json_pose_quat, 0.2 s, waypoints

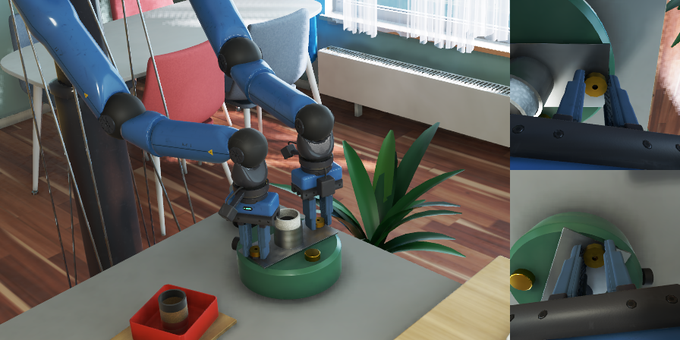R 622 -122 89, 0 0 -100, -90 -43 0, 25. L 646 41 90, 0 0 -100, 31 95 0, 27. Base. Camera 1571 -998 912, -65 61 -45, 71 70 -7
{"right": {"position": [0.622, -0.122, 0.089], "rotation": [0.000, 0.846, -0.532, 0.001], "gripper": 0.025}, "left": {"position": [0.646, 0.041, 0.090], "rotation": [0.001, 0.158, 0.987, 0.000], "gripper": 0.027}, "base": [0.000, 0.000, 0.000]}

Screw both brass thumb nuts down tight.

{"right": {"position": [0.623, -0.121, 0.089], "rotation": [0.000, 0.513, -0.858, 0.001], "gripper": 0.000}, "left": {"position": [0.646, 0.041, 0.091], "rotation": [0.001, 0.589, 0.808, -0.001], "gripper": 0.000}}
